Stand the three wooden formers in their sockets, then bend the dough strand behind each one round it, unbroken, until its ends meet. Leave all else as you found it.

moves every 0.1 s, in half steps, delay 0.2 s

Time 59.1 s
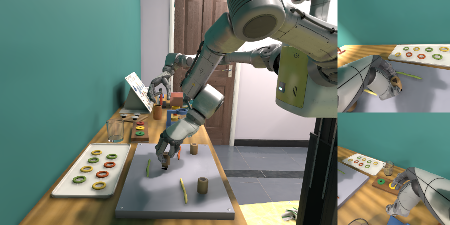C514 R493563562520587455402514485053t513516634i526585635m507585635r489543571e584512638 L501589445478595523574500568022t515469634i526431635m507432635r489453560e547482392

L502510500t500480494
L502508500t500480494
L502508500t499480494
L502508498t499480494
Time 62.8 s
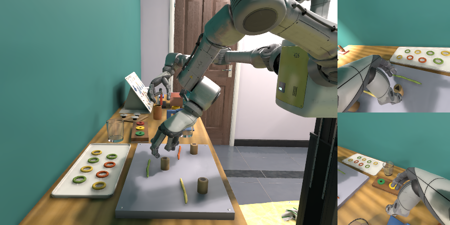C514 R493563562520587455402514485053t513516634i526585635m507585635r489543571e584512638 L498581445479596520567499574063t512488634i526409636m507409635r489456571e547477393

L466504501494466486500
L468506501494466488500
L468506501494466488500
L470504501494466488500
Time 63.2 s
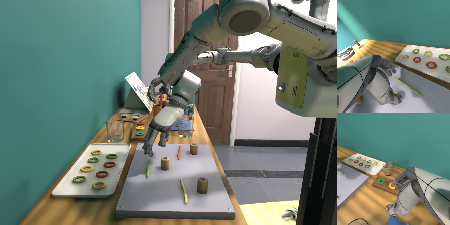C514 R493563562520587455402514485053t513516634i526585635m507585635r489543571e583512638 L491581446486598511546497589064t512489634i526409636m507409635r489456571e542480403

L470504503494468488500
L472508500494468488500
L474514500494468488500
L476532500494472490500
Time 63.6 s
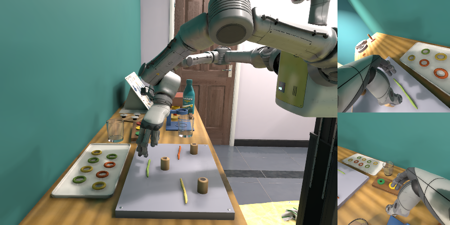C514 R493563562520587455402514485053t513516634i526585635m507585635r489543571e584512638 L484582446494600503521498598064t512489634i526409636m507409635r489456571e538486412

L478548498496480492500
L484548498498490496500
L492536498500496500500
L500518498
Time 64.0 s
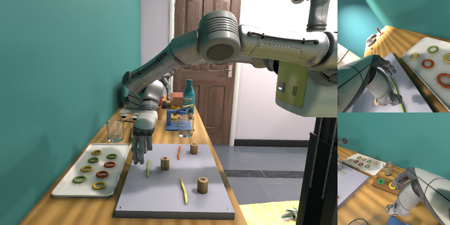C514 R493563562520587455402514485053t513516634i526585635m507585635r489543571e584512638 L479590446501600499505501600064t512489634i526409636m507409635r489456571e534497421

hold
hold
hold
L502510500
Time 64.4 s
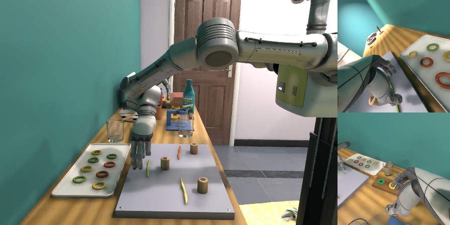C514 R493563562520587455402514485053t513516634i526585635m507585635r489543571e584512638 L479593446500600499505501600064t512489634i526409636m507409635r489456571e534499421

L502518500
L502522500500500502500
L504520500
L512514500
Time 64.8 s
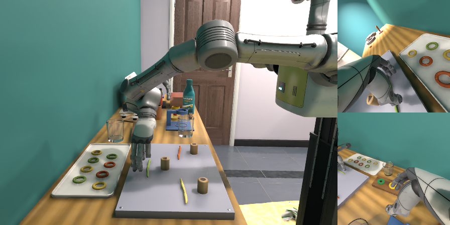C514 R493563562520587455402514485053t513516634i526585635m507585635r489543571e584512638 L479596446500600500505501600064t512489634i526409636m507409635r489456571e534501422

L520508500
L526506500
L530506497
L530506497
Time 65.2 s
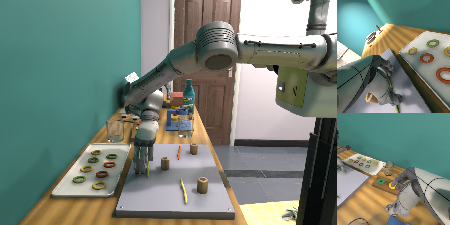C514 R493563562520587454402514485053t513516634i526585635m507585635r489543571e584512638 L482597446499600499505501600064t512489634i526409636m507409635r489456571e534501421

L532506499500502500500
L532506499
L532508499
L532508497500500498500m499499501
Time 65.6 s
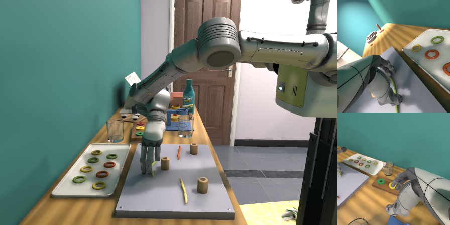C514 R493563562520587454402514485053t513516634i526585635m507585635r489543571e584512638 L488597446498600499506501600065t512490634i526409636m507409635r489456571e534498418

L532508497
L530508497
L528508500
L528508500
